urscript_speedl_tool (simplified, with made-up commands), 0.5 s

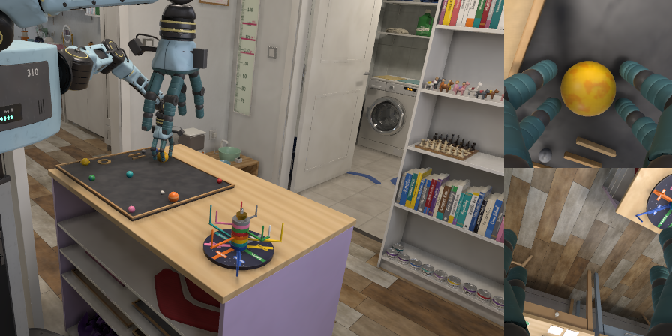R -121 182 711, 0 100 0, 30 0 95, 112, tips 19 -66 131, 19 66 131, -19 66 131, -19 -66 131. L -326 586 1625, 0 100 0, -23 0 -97, 50, tips 19 33 131, 19 -33 131, -19 -33 131, -19 33 131. Base. Camera 1400, 3 35 94, 100 -9 0

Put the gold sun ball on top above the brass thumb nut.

right: speedl(in_tool([0.000, 0.000, 0.000, 0.00, 0.00, 0.00]), a=5)
right: rq_move(0)
right: set_thumb([0.000, 0.000, 0.000])
right: set_index([0.000, 0.000, 0.000])
right: set_middle([0.000, 0.000, 0.000])
right: set_ring([0.000, 0.000, 0.000])
left: speedl(in_tool([0.000, 0.000, 0.000, 0.00, 0.00, 0.00]), a=5)
left: rq_move(188)
left: set_thumb([0.000, -0.019, 0.000])
left: set_index([0.000, 0.021, 0.000])
left: set_middle([0.000, 0.021, 0.000])
left: set_ring([0.000, -0.020, 0.000])
set_base([0.000, 0.000, 0.000])
